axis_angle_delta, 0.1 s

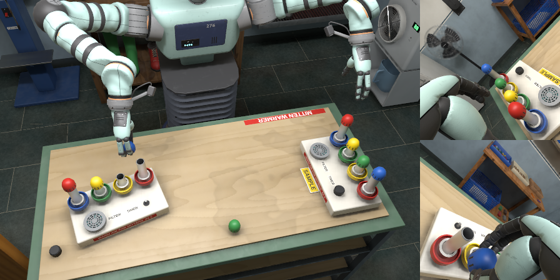R 583 -288 1030, -1 0 -100, 97 -26 -1, 25, tips 13 20 104, 21 57 105, 5 58 105. L 553 361 1112, 0 0 -100, -100 0 0, 81, tips 13 10 103, 18 -89 104, 3 -90 105. Base. Camera 1205 -187 1806, -61 12 -79, 20 98 0

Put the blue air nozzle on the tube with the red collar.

right position: 2.3 1.4 2.7; rotation: -0.03 -0.14 0.99 3.2; gripper: 1.0; thumb: 0.2 1.8 -0.5; index: -0.2 -0.9 -0.3; middle: 0.0 -0.8 -0.3
left position: 0.0 0.0 0.0
base: 0.0 0.0 0.0
